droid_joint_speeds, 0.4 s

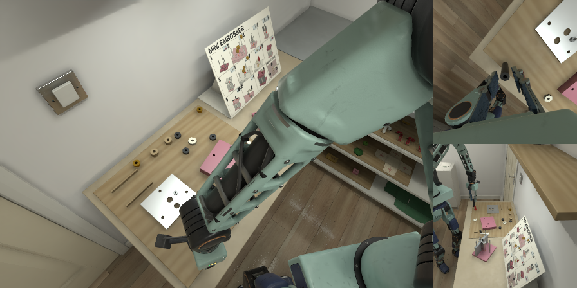R joints -45 34 27 129 -37 24 1, 161 341 98, -1 0 -100, 98 18 -1, 38. Torso joints 431. Base. Camera 68 356 743, 54 -14 -83, -18 -98 4

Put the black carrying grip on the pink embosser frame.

[0.00, 0.00, 0.00, 0.00, 0.00, 0.00, 0.00, 1.00, 0.000, 0.000, 0.000, 0.000]
